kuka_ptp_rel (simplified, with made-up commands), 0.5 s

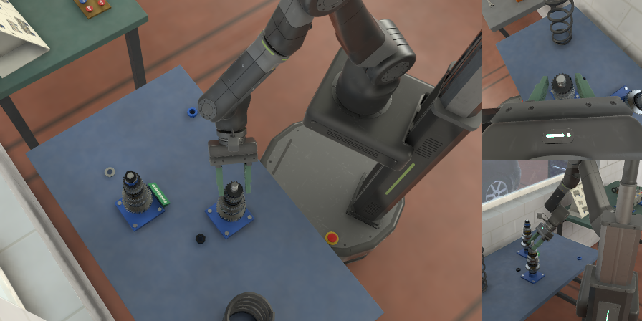R joints -52 43 99 68 47 53, 231 423 209, -40 58 -71, 82 57 0, 54. Torso joints 429. Base. Camera 85 864 1397, 13 -39 -91, -89 -46 7

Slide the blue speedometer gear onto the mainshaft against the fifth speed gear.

PTP_REL {A1 1.88, A2 -1.16, A3 0.61, A4 -1.50, A5 1.29, A6 0.06}
